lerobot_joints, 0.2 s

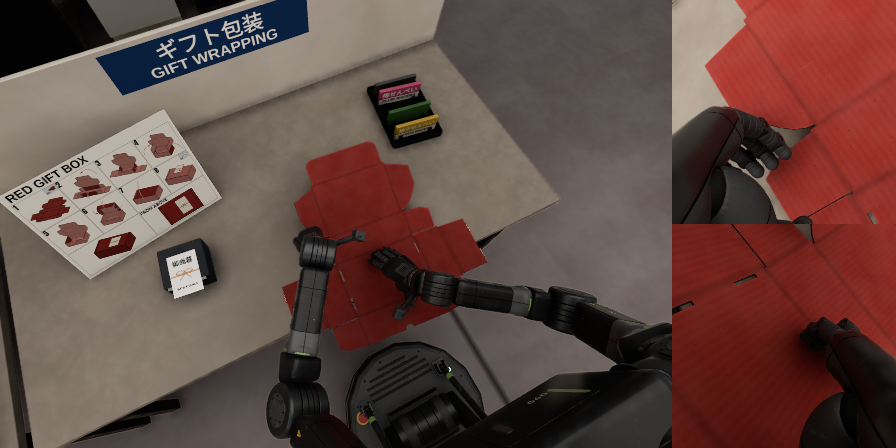R joints 21 18 -55 102 4 -73 45, 393 -23 783, -5 -1 -100, 97 24 -5, 96, tips 15 -37 106, 21 130 107, 4 130 108, -13 130 104, -31 125 83. L joints 40 19 -41 81 27 -78 31, 535 125 849, -20 -2 -98, -98 9 20, 51, tips 15 -15 124, 21 -82 126, 4 -80 125, -12 -79 121, -28 -81 109. Torso joints 367. Base. Camera 233 237 1818, 34 -18 -92, -44 -90 1
{"right_j1.pos": 20.8, "right_j2.pos": 18.3, "right_j3.pos": -55.3, "right_j4.pos": 102.2, "right_j5.pos": 4.0, "right_j6.pos": -73.2, "right_j7.pos": 44.9, "right_grip.pos": 100, "right_thumb_x.pos": 15.2, "right_thumb_y.pos": -36.5, "right_thumb_z.pos": 105.6, "right_index_x.pos": 20.8, "right_index_y.pos": 129.7, "right_index_z.pos": 107.1, "right_middle_x.pos": 3.7, "right_middle_y.pos": 130.3, "right_middle_z.pos": 107.9, "right_ring_x.pos": -12.6, "right_ring_y.pos": 130.5, "right_ring_z.pos": 104.4, "right_little_x.pos": -30.7, "right_little_y.pos": 125.1, "right_little_z.pos": 83.3, "left_j1.pos": 39.8, "left_j2.pos": 18.9, "left_j3.pos": -41.3, "left_j4.pos": 81.1, "left_j5.pos": 27.3, "left_j6.pos": -78.2, "left_j7.pos": 31.0, "left_grip.pos": 54, "left_thumb_x.pos": 15.0, "left_thumb_y.pos": -14.8, "left_thumb_z.pos": 124.1, "left_index_x.pos": 21.0, "left_index_y.pos": -81.9, "left_index_z.pos": 125.6, "left_middle_x.pos": 4.2, "left_middle_y.pos": -80.4, "left_middle_z.pos": 125.3, "left_ring_x.pos": -12.0, "left_ring_y.pos": -79.5, "left_ring_z.pos": 121.5, "left_little_x.pos": -27.7, "left_little_y.pos": -80.6, "left_little_z.pos": 109.2, "t1.pos": 367.3, "forward.pos": 0.0, "left.pos": 0.0, "turn_left.pos": 0.0}

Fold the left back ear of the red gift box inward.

{"right_j1.pos": 21.1, "right_j2.pos": 17.9, "right_j3.pos": -55.3, "right_j4.pos": 100.6, "right_j5.pos": 6.0, "right_j6.pos": -74.0, "right_j7.pos": 44.2, "right_grip.pos": 100, "right_thumb_x.pos": 15.2, "right_thumb_y.pos": -36.4, "right_thumb_z.pos": 105.6, "right_index_x.pos": 21.0, "right_index_y.pos": 129.9, "right_index_z.pos": 106.7, "right_middle_x.pos": 4.3, "right_middle_y.pos": 119.5, "right_middle_z.pos": 113.9, "right_ring_x.pos": -12.6, "right_ring_y.pos": 130.5, "right_ring_z.pos": 104.3, "right_little_x.pos": -30.7, "right_little_y.pos": 124.7, "right_little_z.pos": 83.9, "left_j1.pos": 46.6, "left_j2.pos": 16.2, "left_j3.pos": -40.9, "left_j4.pos": 66.2, "left_j5.pos": 32.2, "left_j6.pos": -79.2, "left_j7.pos": 23.5, "left_grip.pos": 48, "left_thumb_x.pos": 14.9, "left_thumb_y.pos": -16.4, "left_thumb_z.pos": 124.1, "left_index_x.pos": 21.0, "left_index_y.pos": -76.9, "left_index_z.pos": 125.6, "left_middle_x.pos": 4.2, "left_middle_y.pos": -76.9, "left_middle_z.pos": 125.3, "left_ring_x.pos": -12.0, "left_ring_y.pos": -77.3, "left_ring_z.pos": 121.5, "left_little_x.pos": -27.8, "left_little_y.pos": -80.3, "left_little_z.pos": 109.1, "t1.pos": 367.0, "forward.pos": -0.1, "left.pos": 0.1, "turn_left.pos": 0.0}
